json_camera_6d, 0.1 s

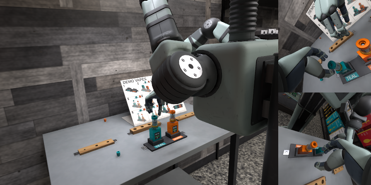R 137 47 915, 6 97 23, -21 24 -95, 40, tips 12 13 105, 20 65 105, 5 66 105, -8 34 55. L 72 90 819, 6 97 23, 68 13 -72, 40, tips 13 -13 105, 20 -66 105, 6 -66 105, -8 -34 55. Base. Camera 451, -7 -97 -24
{"right": {"position": [0.137, 0.047, 0.915], "rotation": [0.977, -0.006, -0.213, -0.206, 0.238, -0.949], "gripper": 0.040, "thumb": [0.012, 0.013, 0.105], "index": [0.020, 0.065, 0.105], "middle": [0.005, 0.066, 0.105], "ring": [-0.008, 0.034, 0.055]}, "left": {"position": [0.072, 0.090, 0.819], "rotation": [0.726, -0.206, 0.656, 0.685, 0.127, -0.718], "gripper": 0.040, "thumb": [0.013, -0.013, 0.105], "index": [0.020, -0.066, 0.105], "middle": [0.006, -0.066, 0.105], "ring": [-0.008, -0.034, 0.055]}, "base": [0.000, 0.000, 0.000]}

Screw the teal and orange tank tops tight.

{"right": {"position": [0.144, 0.050, 0.902], "rotation": [0.994, -0.077, 0.074, 0.089, 0.226, -0.970], "gripper": 0.040, "thumb": [0.012, 0.013, 0.105], "index": [0.020, 0.065, 0.105], "middle": [0.005, 0.066, 0.105], "ring": [-0.008, 0.034, 0.054]}, "left": {"position": [0.072, 0.090, 0.819], "rotation": [0.726, -0.206, 0.656, 0.684, 0.127, -0.718], "gripper": 0.040, "thumb": [0.013, -0.014, 0.105], "index": [0.020, -0.066, 0.105], "middle": [0.006, -0.066, 0.105], "ring": [-0.008, -0.034, 0.055]}, "base": [0.000, 0.000, 0.000]}
